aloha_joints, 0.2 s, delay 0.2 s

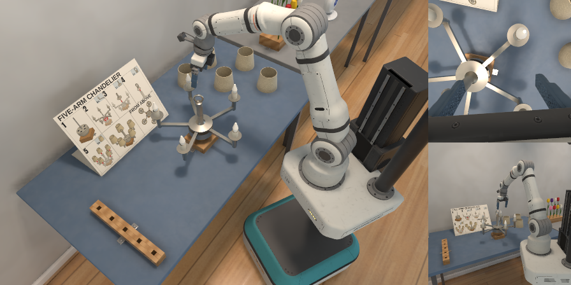R joints 65 22 95 4 54 159, 310 -505 292, 11 -10 -99, -72 -70 -1, 104. Torso joints 464. Base. Camera 676 426 1157, -25 -56 -79, -90 43 -2
[1.134, 0.388, 1.663, 0.069, 0.950, 2.769, 0.95, 0.464, 0.000, 0.000, 0.000]

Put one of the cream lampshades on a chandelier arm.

[1.279, 0.500, 1.602, 0.158, 0.781, 2.661, 1.00, 0.464, 0.000, 0.000, 0.000]
